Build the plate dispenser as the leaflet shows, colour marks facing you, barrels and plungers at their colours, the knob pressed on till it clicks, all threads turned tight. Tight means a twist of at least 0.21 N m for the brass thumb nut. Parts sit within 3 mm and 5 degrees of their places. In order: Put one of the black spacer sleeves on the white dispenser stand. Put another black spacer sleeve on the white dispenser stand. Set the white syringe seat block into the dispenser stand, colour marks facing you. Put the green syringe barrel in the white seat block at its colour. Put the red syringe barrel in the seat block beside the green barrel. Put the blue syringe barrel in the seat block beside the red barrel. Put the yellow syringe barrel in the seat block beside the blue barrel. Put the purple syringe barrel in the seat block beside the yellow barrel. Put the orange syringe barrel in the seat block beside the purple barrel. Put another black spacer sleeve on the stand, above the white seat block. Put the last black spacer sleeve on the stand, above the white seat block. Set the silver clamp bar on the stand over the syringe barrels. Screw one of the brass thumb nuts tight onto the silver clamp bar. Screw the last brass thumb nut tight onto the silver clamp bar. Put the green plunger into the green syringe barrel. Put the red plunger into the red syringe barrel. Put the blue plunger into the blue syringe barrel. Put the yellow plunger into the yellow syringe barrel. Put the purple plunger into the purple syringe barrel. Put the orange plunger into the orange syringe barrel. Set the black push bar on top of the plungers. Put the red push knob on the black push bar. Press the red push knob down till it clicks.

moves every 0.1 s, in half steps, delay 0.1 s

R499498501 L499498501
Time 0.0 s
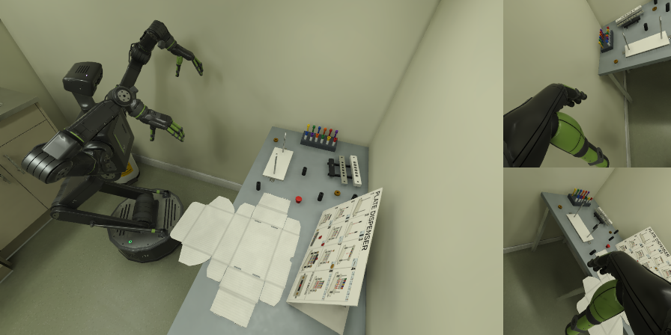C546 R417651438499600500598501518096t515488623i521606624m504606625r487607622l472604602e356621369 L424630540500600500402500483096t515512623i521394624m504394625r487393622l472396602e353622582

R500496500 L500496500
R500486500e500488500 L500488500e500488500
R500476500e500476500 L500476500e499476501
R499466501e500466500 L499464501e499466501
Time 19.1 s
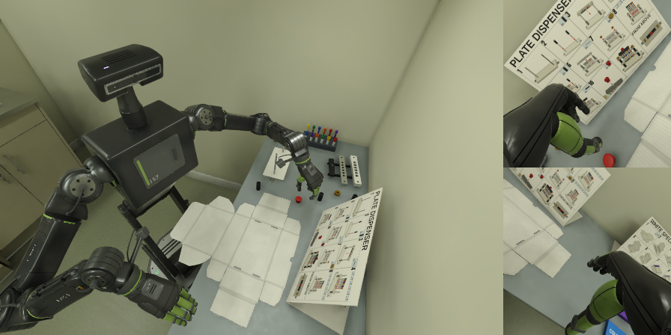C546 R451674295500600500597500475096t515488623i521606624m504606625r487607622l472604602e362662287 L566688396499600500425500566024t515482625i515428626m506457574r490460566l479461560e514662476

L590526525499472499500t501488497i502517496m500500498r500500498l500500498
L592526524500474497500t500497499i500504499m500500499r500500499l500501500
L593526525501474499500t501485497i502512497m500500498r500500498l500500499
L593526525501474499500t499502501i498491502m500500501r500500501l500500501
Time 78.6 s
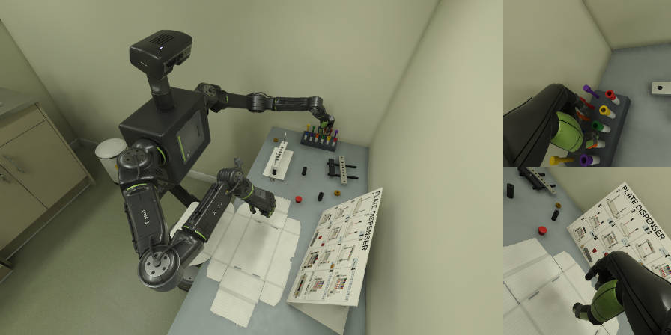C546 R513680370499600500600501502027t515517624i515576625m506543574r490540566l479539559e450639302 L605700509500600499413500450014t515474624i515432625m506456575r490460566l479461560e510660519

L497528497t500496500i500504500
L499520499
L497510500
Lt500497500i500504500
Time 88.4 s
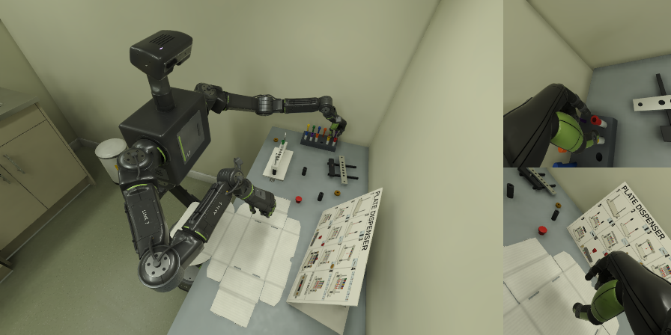C546 R513680370499600500600501502027t515517624i515576625m506543574r490540566l479539559e450639302 L620697502500600499405499468014t515474624i515432626m506457574r490459566l479461560e520654505

hold
hold
hold
L497506500
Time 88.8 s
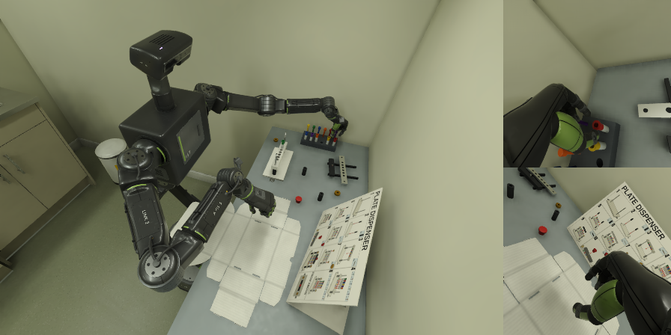C546 R513680370499600500600501502027t515517624i515576625m506543574r490540566l479539559e450639302 L620697502500600499406500466014t515474624i515432626m506457574r490459566l479461560e521653504

L497518500500502497500
L496526499
L497526500t499496500i500506499
L497520500
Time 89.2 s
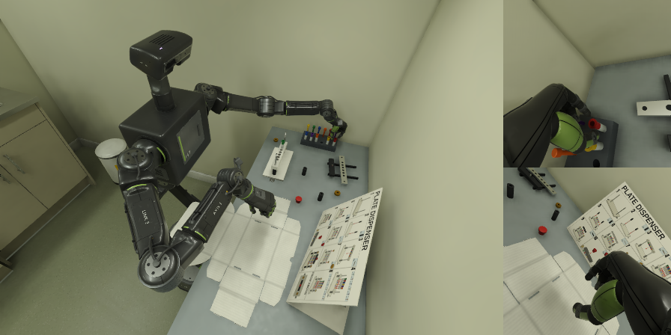C546 R513680370499600500600501502027t515517624i515576625m506543574r490540566l479539559e450639302 L620703503501600499406501467011t515472624i515435625m506457574r490459566l479461560e520655504

L496510499i500506500
L496502499t500496500i500504500
Li500504500
Lt500497500i500505500
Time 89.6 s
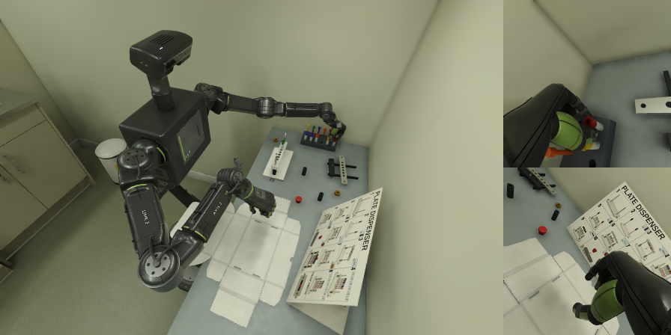C546 R513680370499600500600501502027t515517624i515576625m506543574r490540566l479539559e450639302 L620704503501600499406501467005t515468624i516440625m506457574r490459566l479461560e520656503

Lt500496500i500504500
Lt500496500
L497494500t501497499i501503499
L497480500t501494498i502508497m500500497r500500498l500500498
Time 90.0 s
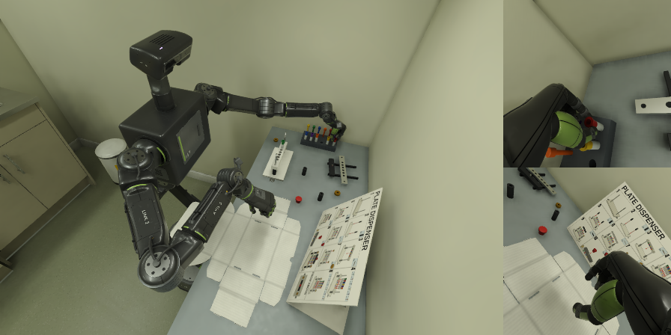C546 R513680370499600500600501502027t515517624i515576625m506543574r490540566l479539559e450639302 L620704503501600499406501467002t515467625i516441626m506457574r490459566l479461560e520656503

L496462499t501493498i502509497r500500497l501500497
L493446496500502500500t500491497i501509497m500500497
L485438489500506500500m500500497r500500497l501499497
L468432476500514500500m500500497r500500497
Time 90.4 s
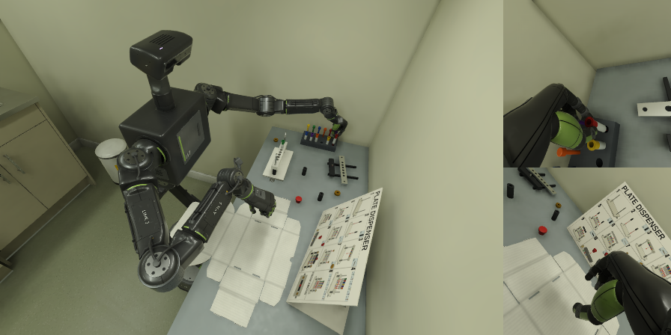C546 R513680370499600500600501502027t515517624i515576625m506543574r490540566l479539559e450639302 L619694502501600499405501469001t515466624i516443625m506457571r490459563l479460557e520654506

L446432462501520501500t501492498m500500497l500500498
L426438457500524500500m500500497r500500497l500500498
L412452461499524501500e459504563
L401464467499524501500m500500497r500499497l500500498
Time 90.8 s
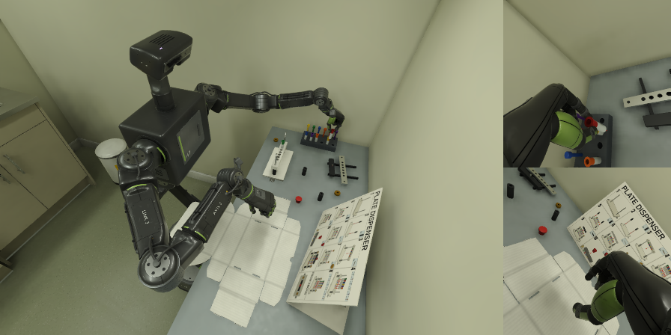C546 R513680370499600500600501502027t515517624i515576625m506543574r490540566l479539559e450639302 L602680493502600500401501487002t515467624i516443625m506456567r490459559l479460554e512656519

L394474471500526503500
L391478474500526503500m500500497r499499498l500499498
L394480477499524501500
L394480477499524501500
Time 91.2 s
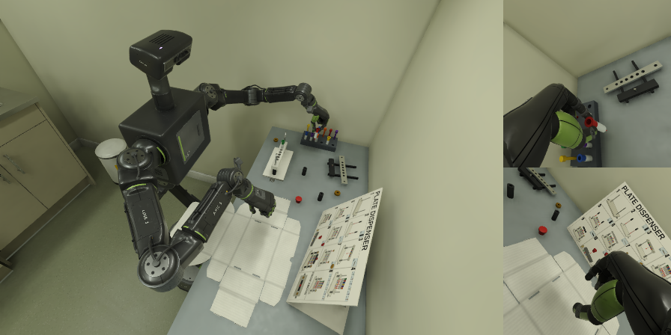C546 R513680370499600500600501502027t515517624i515576625m506543574r490540566l479539559e450639302 L579676487502600500400502506002t515467624i516443625m507456564r490458557l478459552e499654533

L393480476499526501500m500499498r500499499l500499499
L391480477499524501500
L397482480500524503500
L416486483500520503500e450388546
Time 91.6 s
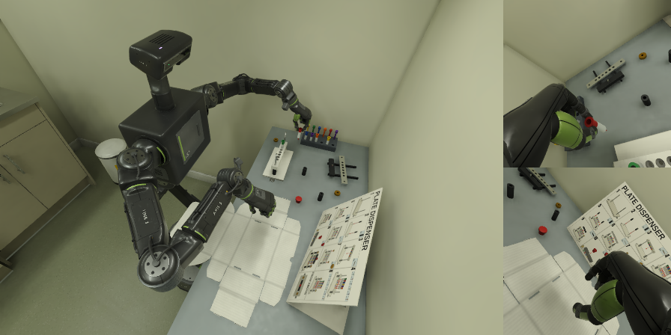C546 R513680370499600500600501502027t515517624i515576625m506543574r490540566l479539559e450639302 L559672483501600500402501522002t515467624i516443625m507455563r490458556l478458551e486641546

L437490483499514501500e456352531
L445492486499512501500e462350512
L451498488499512501500
L460514494497510500500
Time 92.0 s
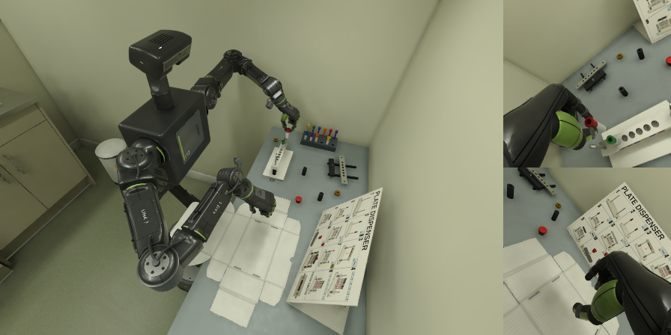C546 R513680369499600500600501502027t515517624i515576625m506543574r490540566l479539559e450639302 L547671480501600500405501531002t515467624i516443625m507455562r490458556l478458551e478613549

L471528496497506500500
L486540498
L496544499500502500500
L499542499
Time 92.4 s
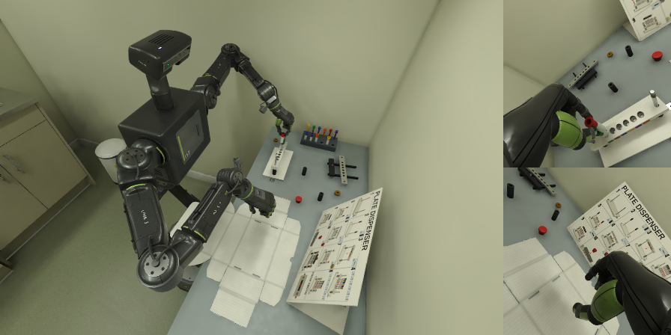C546 R513680370499600500600501502027t515517624i515576625m506543574r490540566l479539559e450639302 L543680479501600499406501535002t515467624i516443625m507455562r490458556l478458551e477612550

L500530500
L499512499
hold
hold
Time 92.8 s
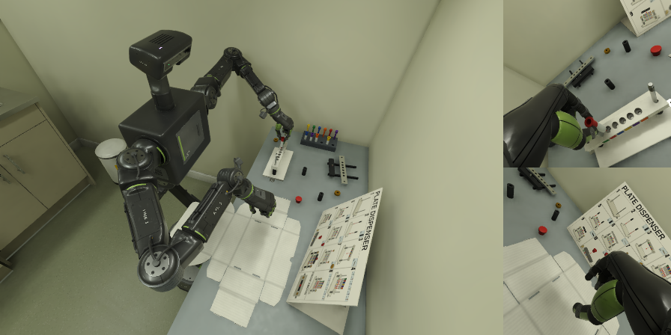C546 R513680370499600500600501502027t515517624i515576625m506543574r490540566l479539559e450639302 L543684479501600499406501535002t515467624i516443625m507455562r490458556l478458551e478615550

hold
L499502501496500499500
L499508501491500498500
L499512501493500499500
L499516499
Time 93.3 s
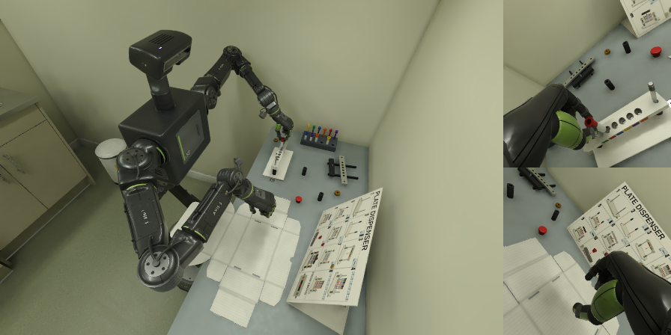C546 R513680370499600500600501502027t515517624i515576625m506543574r490540566l479539559e450639302 L544686480502600495406503535002t515467624i516443625m507455562r490458556l478458551e478613550

L499516499
L497512500
L497510500
L496508499
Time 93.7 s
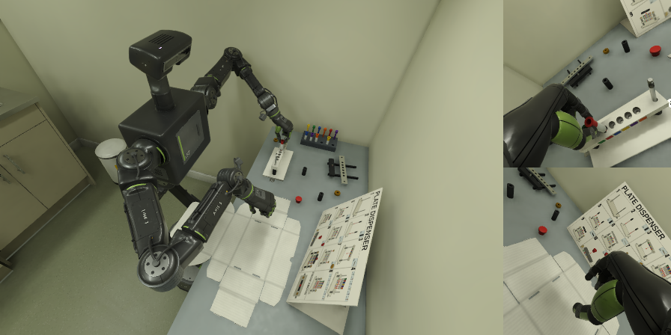C546 R513680370499600500600501502027t515517624i515576625m506543574r490540566l479539559e450639302 L544689480501600495406503535002t515467624i516443625m507455562r490458556l478458551e478616550

L496504499
hold
L499498499
hold
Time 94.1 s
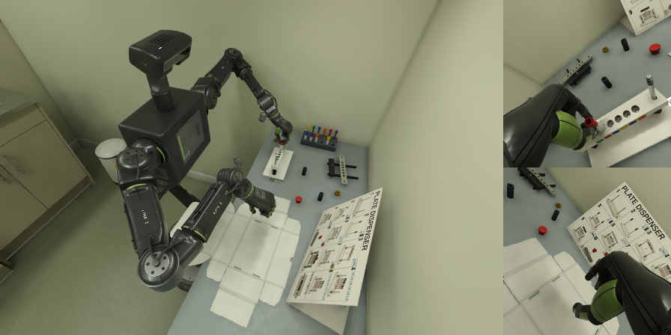C546 R513680370499600500600501502027t515517624i515576625m506543574r490540566l479539559e450639302 L544690480501600495406503535002t515467624i516443625m507455562r490458556l478458551e479616550

hold
L497502500
L497508500
L497510497
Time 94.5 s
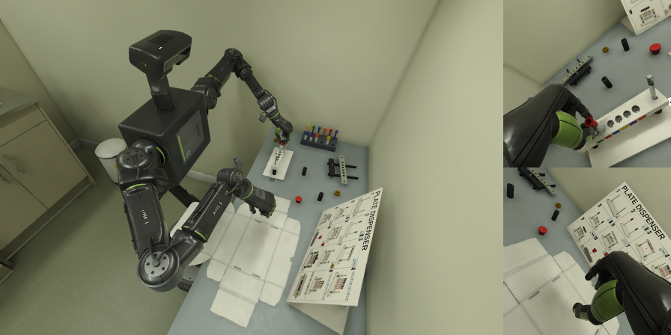C546 R513680370499600500600501502027t515517624i515576625m506543574r490540566l479539559e450639302 L544692480501600495406503535002t515467624i516443625m507455562r490458556l478458551e479617550

L499508499
hold
hold
L496498499
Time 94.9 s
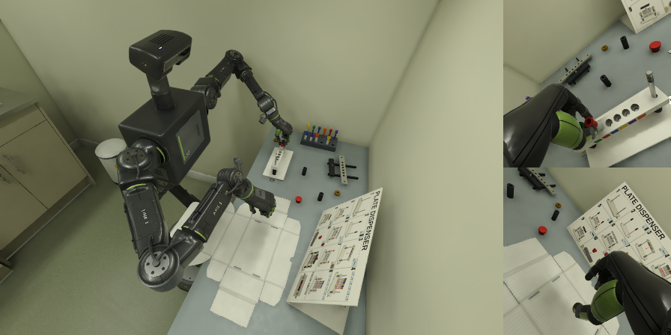C546 R513680370499600500600501502027t515517624i515576625m506543574r490540566l479539559e450639302 L544693480501600495406503535002t515467624i516443625m507455562r490458556l478458551e479618550

hold
Lt501493498i501506498
Lt500498500i500502500
L497496500t500501500i500499500
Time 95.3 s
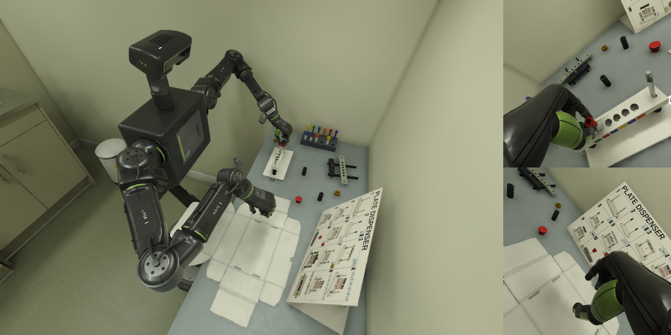C546 R513680370499600500600501502027t515517624i515576625m506543574r490540566l479539559e450639302 L544693480501600495406503535002t515467624i516443625m507455562r490458556l478458551e479618550

Lt500503500i500497500
L499496499t500505500i499495500
L499494499t500509500i499490500m500501505r500500503l501502502
L499492499t500505500i499492500m500501504r500501504l500501503
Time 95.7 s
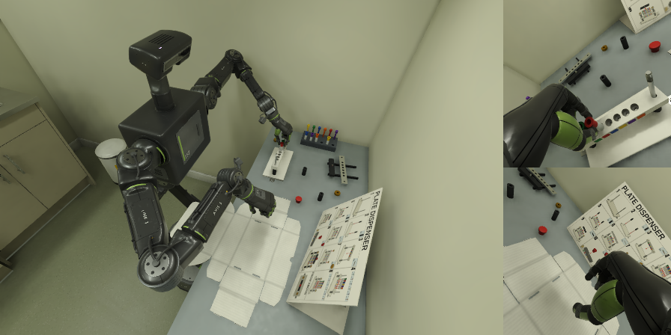C546 R513680370499600500600501502027t515517624i515576625m506543574r490540566l479539559e450639302 L544693480501600495406503535008t515470624i515439626m507455563r490458556l478458551e479618550

L496480499m500501508r500500505l501502506
L497466500501498499500i500499500m500500505r500500504l500501504
L501448501501490499500m500500504r500500504
L507440501500482500500m499499503l500500502
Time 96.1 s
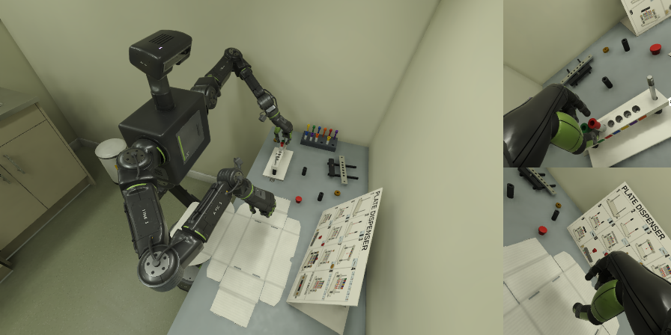C546 R513680370499600500600501502027t515517624i515576625m506543574r490540566l479539559e450639302 L544688480502600495406503533015t515474624i515432626m507457570r490458562l478460557e478614550

L522454509500478500500r500500502
L539482516501478501500m500500502r500500502
L552510526501474501500m500500502r500501501l500500501
L560530535501468501500r500501501
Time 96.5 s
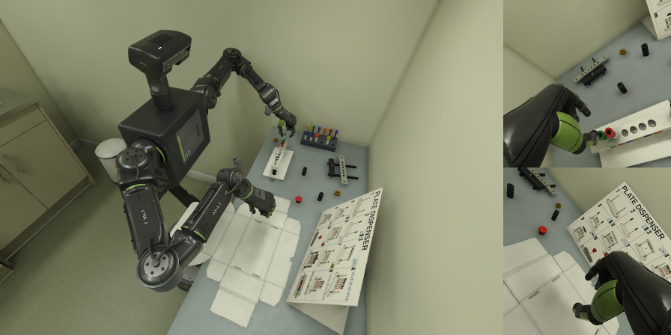C546 R513680369499600500600501502027t515517624i515576625m506543574r490540566l479539559e450639302 L551680483502600496401503517015t515474624i515432626m506456573r490458565l478460558e480622550

L562534545503466500500r500501501l501500501
L561530552503466500500m500500501
L555524558503466500500
L551522563503464500500
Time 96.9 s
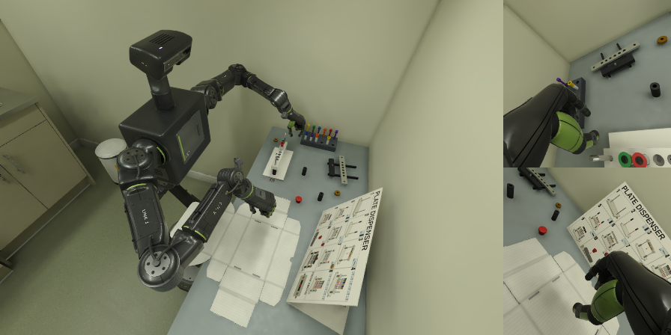C546 R513680370499600500600501502027t515517624i515576625m506543574r490540566l479539559e450639302 L564688494501600497400501491015t515474624i515432626m506456574r490459566l479461559e485639547

L550520564503464500500
L550520564503466500500
L549520563503468500500
L545516557503470500500
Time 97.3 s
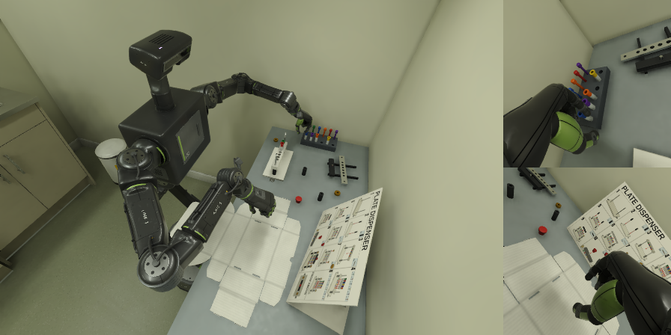C546 R513680370499600500600501502027t515517624i515576625m506543574r490540566l479539559e450639302 L576693508501600498406500465015t515474624i515432626m506456574r490460566l479461559e489648543

L533510544501476499500
L523506529501484499500
L511502515501492499500
hold
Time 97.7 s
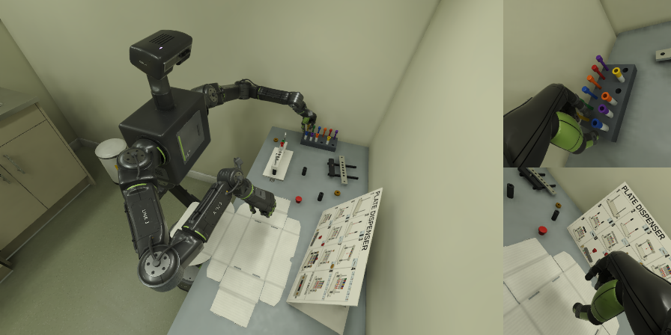C546 R513680370499600500600501502027t515517624i515576625m506543574r490540566l479539559e450639302 L583696517500600499413500451015t515474624i515432626m506456574r490460566l479461559e492652540

hold
hold
L497506497
L496516496
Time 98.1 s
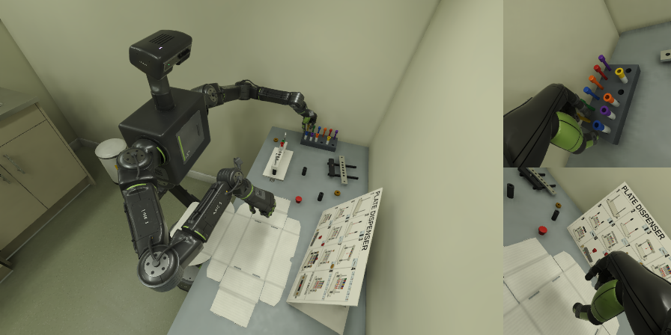C546 R513680370499600500600501502027t515517624i515576625m506543574r490540566l479539559e450639302 L583697517501600499413500450015t515474624i515432626m506456574r490460566l479461559e492652540

L494526497
L496530499t500495500i500506500
L499522499
L499510499i500506500
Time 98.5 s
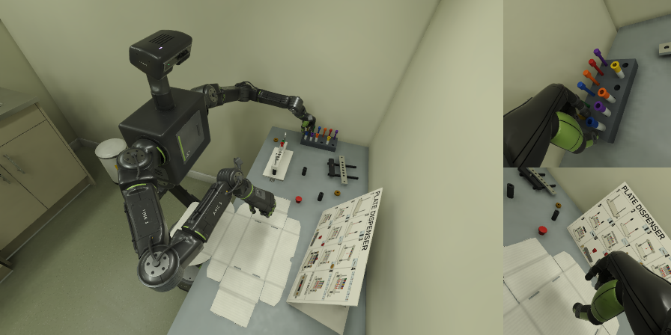C546 R513680370499600500600501502027t515517624i515576625m506543574r490540566l479539559e450639302 L583704517501600499413500450008t515470624i515437626m506456574r490460566l479461559e491654539

L497502500t500496500i501506500
Lt500497500i501506500
Lt500496500i501506500
Lt500498500i500505500
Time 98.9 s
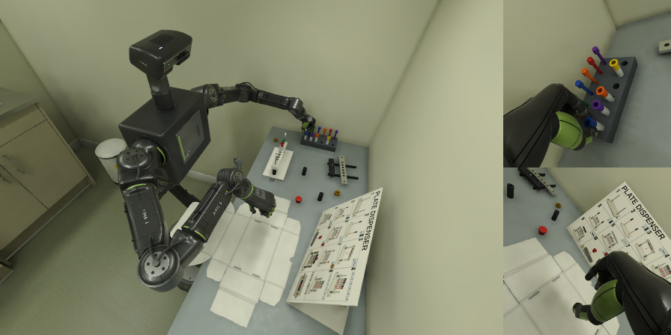C546 R513680370499600500600501502027t515517624i515576625m506543574r490540566l479539559e450639302 L583704517501600499413500450004t515468624i516442626m506456574r490460566l479461559e491655539

Lt500496499i500505498m500500499
L499494499t501492497i501509496m500500497r500500497l500500498
L499480499t501491497
L497464497t501490497i501509497m500500497l501500497
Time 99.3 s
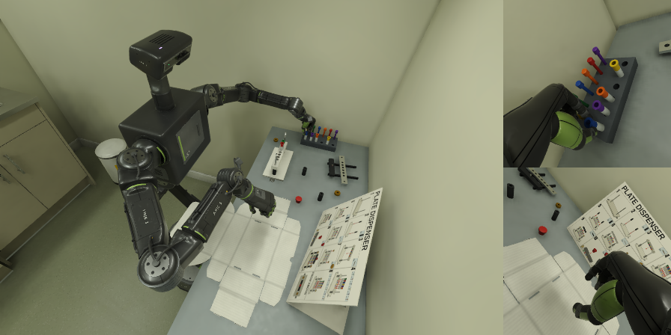C546 R513680370499600500600501502027t515517624i515576625m506543574r490540566l479539559e450639302 L583702517501600499413500450002t515467624i516444625m506456572r490460563l479460557e491654539

L493452496501504501500m500500497r500500497
L488448489500508500500m500500497l501500498
L473446473500518500500m500500497r500500497l500500498
L455448457500528500500
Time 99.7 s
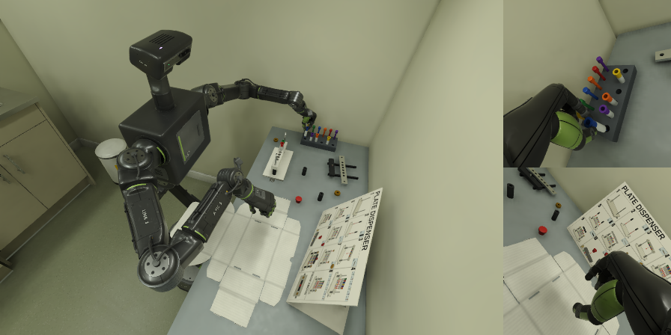C546 R513680370499600500600501502027t515517624i515576625m506543574r490540566l479539559e450639302 L580692514501600500410500457002t514467624i516444625m506456569r490460561l479460555e490649542

L443452443500532500500m500500497r500500497l500500498
L437454438500534500500
L434456435499536501500t502490498m500500497r500499497l500499498
L436456434499536501500
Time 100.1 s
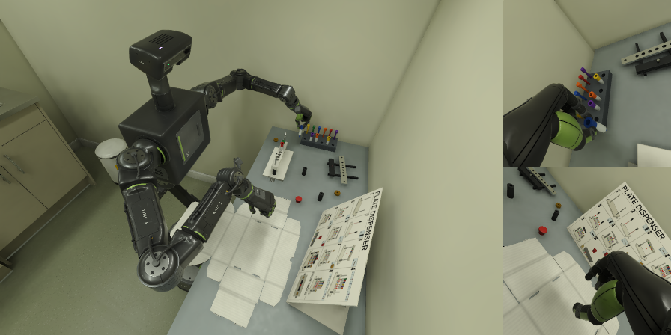C546 R513680370499600500600501502027t515517624i515576625m506543574r490540566l479539559e450639302 L567682501501600500402501481002t514467624i516444625m506456566r491460558l479460553e484636548

L436458434500536500500t502491498m500500497l500499498
L436458437499536501500
L434458435499536501500m500499498r499499499l500499499
L436458437500536500500
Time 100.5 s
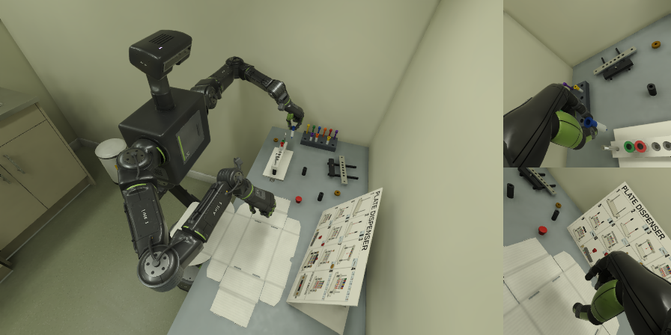C546 R513680370499600500600501502027t515517624i515576625m506543574r490540566l479539559e450639302 L552672485501600500401501512002t515467624i516443626m507455563r490458556l478459551e481623550

L439468439499534501500
L446484446499530501500
L464510462499522501500
L479534478499516501500
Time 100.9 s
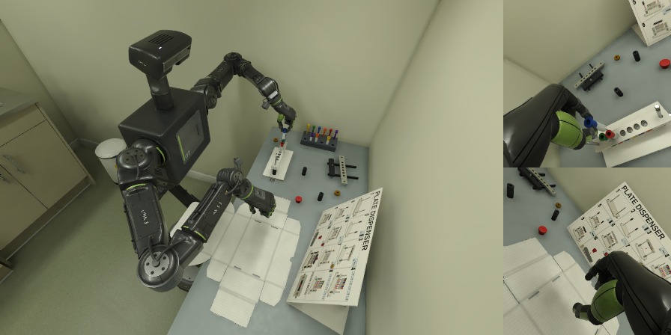C546 R513680369499600500600501502027t515517624i515576625m506543574r490540566l479539559e450639302 L543671476501600500405501530003t515467624i516443626m507455563r490458556l478458551e480621550

L490546491500510500500
L494548497
L499542499
L499534499
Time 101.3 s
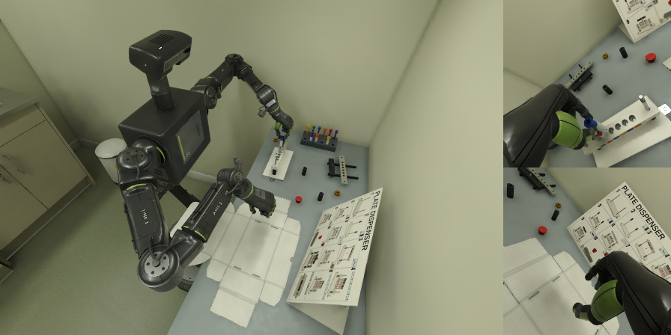C546 R513680370499600500600501502027t515517624i515576625m506543574r490540566l479539559e450639302 L542682474500600500406500535003t515467624i516443626m507455563r490458556l478458551e481623550

L497518500
hold
hold
hold
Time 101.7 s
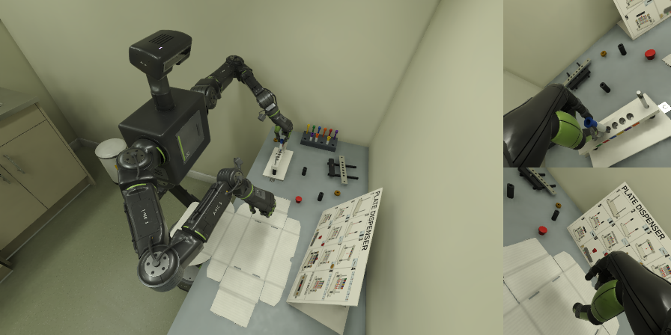C546 R513680370499600500600501502027t515517624i515576625m506543574r490540566l479539559e450639302 L542684475500600500406501535003t515467624i516443626m507455563r490458556l478458551e481624550

L499504501499500499500
L499510501497500497500
L497516500497500497500
L496518499
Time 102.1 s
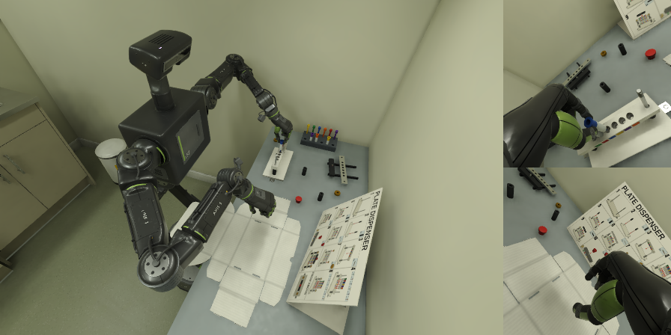C546 R513680370499600500600501502027t515517624i515576625m506543574r490540566l479539559e450639302 L542686475502600498406502535003t515467624i516443626m507455563r490458556l478458551e481622550

L499516499
L499512499
L497510500
L497508500
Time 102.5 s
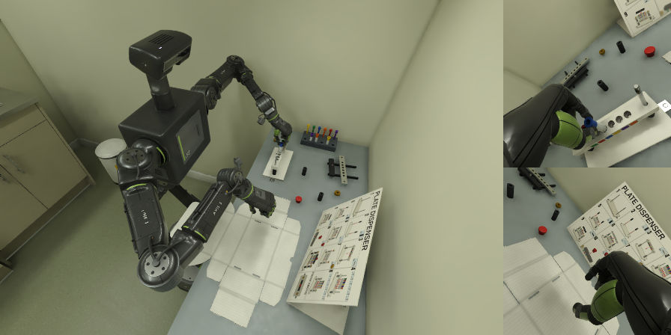C546 R513680370499600500600501502027t515517624i515576625m506543574r490540566l479539559e450639302 L542690475502600498406502535003t515467624i516443626m507455563r490458556l478458551e481624550

L499504499
hold
hold
hold
L496502499
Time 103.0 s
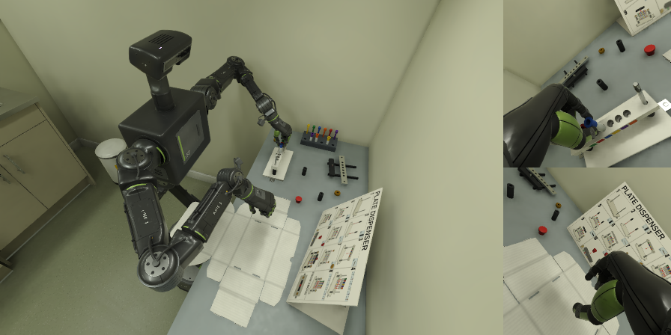C546 R513680370499600500600501502027t515517624i515576625m506543574r490540566l479539559e450639302 L542691475502600498406502534003t515467624i516443626m507455563r490458556l478458551e481625550

L496508499
L499510499
L499508499
L497504500
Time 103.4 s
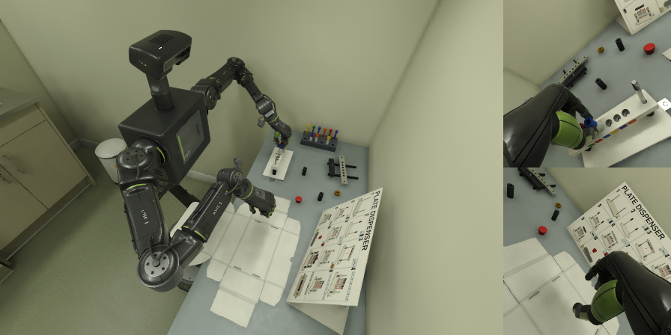C546 R513680370499600500600501502027t515517624i515576625m506543574r490540566l479539559e450639302 L542693475502600498406502535003t515467624i516443626m507455563r490458556l478458551e481627550

hold
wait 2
Lt501495499i500504499r500499500
L497498500t500501500i500501500r500500499
L497496500t500502500i500498500r500501500
